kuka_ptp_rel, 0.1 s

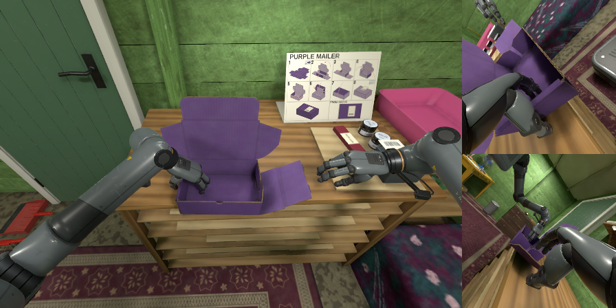R joints 7 58 3 96 126 -82 -84, 493 -285 116, 18 53 -83, -5 84 53, 58, tips 17 10 124, 27 84 125, 6 84 125, -13 40 67. L joints 25 41 -30 110 63 -80 -45, 529 140 28, 15 17 -97, -5 98 17, 68, tips 16 -5 123, 27 -89 125, 6 -89 125, -13 -40 67. Torso joints 623. Base. Head 0 45. Camera 128 0 581, 71 0 -70, 0 -100 0

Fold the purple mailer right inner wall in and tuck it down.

R: PTP_REL {A1 -0.64, A2 -0.89, A3 0.15, A4 -3.10, A5 1.92, A6 -2.13, A7 -3.05}
R: GRIP(57.7)
L: PTP_REL {A1 -0.04, A2 -0.05, A3 -0.08, A4 -0.09, A5 -0.09, A6 0.10, A7 -0.05}
L: GRIP(73.7)
SET_torso({t1 1.0})
